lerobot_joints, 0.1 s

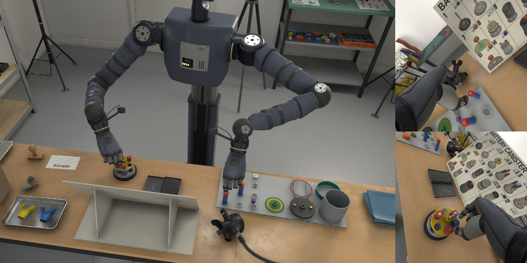R joints 24 40 -25 105 61 -73 -20, 514 -206 87, -1 0 -100, 64 77 0, 10, tips 15 28 125, 15 65 126, 7 42 71, -10 40 64, -22 40 58. L joints 73 61 -92 115 40 -60 68, 531 249 116, 0 0 -100, -100 0 0, 15, tips 15 -26 124, 16 -68 125, 6 -43 74, -10 -41 66, -22 -39 60. Torso joints 829. Base. Camera 1375 335 1112, -73 -18 -66, -26 96 3
{"right_j1.pos": 24.2, "right_j2.pos": 40.0, "right_j3.pos": -24.6, "right_j4.pos": 104.6, "right_j5.pos": 60.6, "right_j6.pos": -73.1, "right_j7.pos": -20.1, "right_grip.pos": 11, "right_thumb_x.pos": 15.1, "right_thumb_y.pos": 28.3, "right_thumb_z.pos": 124.8, "right_index_x.pos": 15.0, "right_index_y.pos": 65.1, "right_index_z.pos": 125.9, "right_middle_x.pos": 6.6, "right_middle_y.pos": 42.4, "right_middle_z.pos": 71.2, "right_ring_x.pos": -10.1, "right_ring_y.pos": 40.0, "right_ring_z.pos": 64.4, "right_little_x.pos": -21.9, "right_little_y.pos": 39.6, "right_little_z.pos": 57.5, "left_j1.pos": 73.1, "left_j2.pos": 61.1, "left_j3.pos": -92.0, "left_j4.pos": 115.1, "left_j5.pos": 40.4, "left_j6.pos": -60.1, "left_j7.pos": 68.4, "left_grip.pos": 15, "left_thumb_x.pos": 14.8, "left_thumb_y.pos": -25.9, "left_thumb_z.pos": 123.8, "left_index_x.pos": 15.5, "left_index_y.pos": -68.0, "left_index_z.pos": 125.2, "left_middle_x.pos": 6.4, "left_middle_y.pos": -43.4, "left_middle_z.pos": 73.9, "left_ring_x.pos": -9.7, "left_ring_y.pos": -40.7, "left_ring_z.pos": 65.7, "left_little_x.pos": -21.7, "left_little_y.pos": -38.9, "left_little_z.pos": 59.8, "t1.pos": 829.4, "forward.pos": 0.0, "left.pos": 0.0, "turn_left.pos": 0.0}

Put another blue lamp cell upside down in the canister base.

{"right_j1.pos": 24.2, "right_j2.pos": 40.0, "right_j3.pos": -24.6, "right_j4.pos": 104.7, "right_j5.pos": 60.6, "right_j6.pos": -73.1, "right_j7.pos": -20.1, "right_grip.pos": 10, "right_thumb_x.pos": 15.3, "right_thumb_y.pos": 28.6, "right_thumb_z.pos": 124.8, "right_index_x.pos": 15.6, "right_index_y.pos": 65.5, "right_index_z.pos": 125.9, "right_middle_x.pos": 6.6, "right_middle_y.pos": 42.2, "right_middle_z.pos": 72.5, "right_ring_x.pos": -10.2, "right_ring_y.pos": 40.2, "right_ring_z.pos": 65.8, "right_little_x.pos": -20.9, "right_little_y.pos": 39.6, "right_little_z.pos": 59.5, "left_j1.pos": 73.1, "left_j2.pos": 61.1, "left_j3.pos": -92.0, "left_j4.pos": 115.1, "left_j5.pos": 40.5, "left_j6.pos": -60.1, "left_j7.pos": 68.3, "left_grip.pos": 16, "left_thumb_x.pos": 15.4, "left_thumb_y.pos": -26.6, "left_thumb_z.pos": 123.9, "left_index_x.pos": 15.4, "left_index_y.pos": -67.2, "left_index_z.pos": 125.2, "left_middle_x.pos": 6.3, "left_middle_y.pos": -43.7, "left_middle_z.pos": 73.3, "left_ring_x.pos": -9.7, "left_ring_y.pos": -40.7, "left_ring_z.pos": 65.8, "left_little_x.pos": -21.6, "left_little_y.pos": -38.9, "left_little_z.pos": 59.8, "t1.pos": 829.4, "forward.pos": 0.0, "left.pos": 0.0, "turn_left.pos": 0.0}
